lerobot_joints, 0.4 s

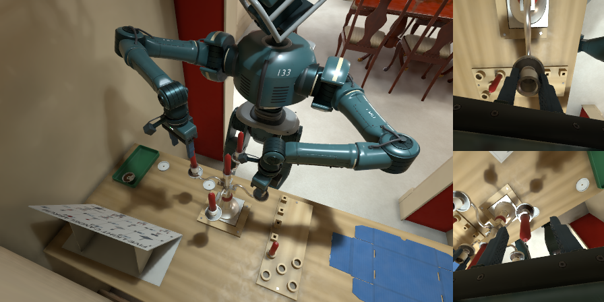R joints 117 41 -106 107 -70 86 81, 427 -160 361, 0 0 -100, -31 -95 0, 66. L joints 94 39 -100 116 -90 80 155, 394 117 243, 1 -4 -100, -98 20 -1, 30. Torso joints 441. Base. Camera 840 176 961, -59 -26 -77, -41 91 1
{"right_j1.pos": 117.0, "right_j2.pos": 40.7, "right_j3.pos": -106.3, "right_j4.pos": 107.1, "right_j5.pos": -70.2, "right_j6.pos": 86.3, "right_j7.pos": 80.8, "right_grip.pos": 60, "left_j1.pos": 94.2, "left_j2.pos": 38.9, "left_j3.pos": -99.6, "left_j4.pos": 115.5, "left_j5.pos": -89.9, "left_j6.pos": 80.3, "left_j7.pos": 154.7, "left_grip.pos": 27, "t1.pos": 440.7, "forward.pos": 0.0, "left.pos": 0.0, "turn_left.pos": 0.0}

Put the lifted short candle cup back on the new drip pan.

{"right_j1.pos": 117.0, "right_j2.pos": 40.7, "right_j3.pos": -106.3, "right_j4.pos": 107.1, "right_j5.pos": -70.2, "right_j6.pos": 86.3, "right_j7.pos": 80.8, "right_grip.pos": 60, "left_j1.pos": 93.8, "left_j2.pos": 38.9, "left_j3.pos": -99.8, "left_j4.pos": 115.6, "left_j5.pos": -90.4, "left_j6.pos": 79.9, "left_j7.pos": 154.8, "left_grip.pos": 19, "t1.pos": 440.7, "forward.pos": 0.1, "left.pos": -0.1, "turn_left.pos": 0.0}
